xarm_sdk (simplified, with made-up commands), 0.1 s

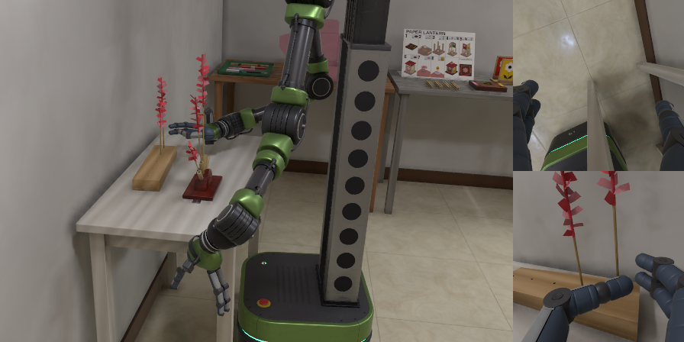R 478 -23 815, 94 35 0, 35 -94 0, 10, tips 0 22 122, 12 49 146, -12 49 146. L 325 621 613, 12 2 -99, 86 -51 9, 126, tips 0 75 145, 12 -74 147, -12 -74 147. Camera 199 1739 1381, 0 -93 -36, -100 -2 4
right.set_servo_cartesian([478.2, -23.1, 814.7, -117.3, -89.7, -42.2])
right.set_gripper_position(65)
right.move_thumb(0.0, 22.4, 121.7)
right.move_index(11.5, 49.0, 146.3)
right.move_middle(-11.5, 49.2, 146.5)
left.set_servo_cartesian([324.6, 621.0, 612.9, 174.7, -4.2, 59.9])
left.set_gripper_position(850)
left.move_thumb(0.0, 75.2, 145.4)
left.move_index(11.5, -74.1, 146.5)
left.move_middle(-11.5, -74.1, 146.5)

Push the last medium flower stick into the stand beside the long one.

right.set_servo_cartesian([483.5, -18.6, 814.1, -222.6, -89.6, 62.6])
right.set_gripper_position(66)
right.move_thumb(0.0, 22.3, 122.1)
right.move_index(11.5, 48.7, 145.8)
right.move_middle(-11.5, 49.4, 146.2)
left.set_servo_cartesian([324.8, 620.9, 612.9, 174.7, -4.2, 59.9])
